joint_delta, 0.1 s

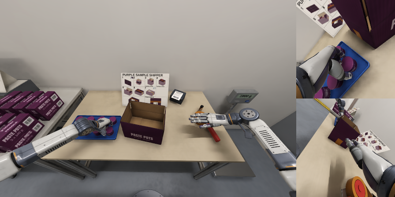R joints 6 52 -2 90 104 -79 -75, 463 -353 126, 8 27 -96, 28 92 28, 28, tips 56 104 75, 27 143 97, 4 150 106, -17 144 98, -39 120 88. L joints 26 62 -52 108 41 -44 30, 496 282 43, -1 -1 -100, -94 33 1, 37, tips 15 -10 124, 15 -81 125, 6 -43 74, -10 -40 66, -21 -39 59. Torso joints 751. Base. Head 0 43. Camera 133 0 688, 73 0 -68, 0 -100 0

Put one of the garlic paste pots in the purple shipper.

R500500500500500500500501t500500500i499499501m500504495l500502497 L500500500500500500500493t500495500i500505500m500500500r500500500l500500500 B500500500 E501500
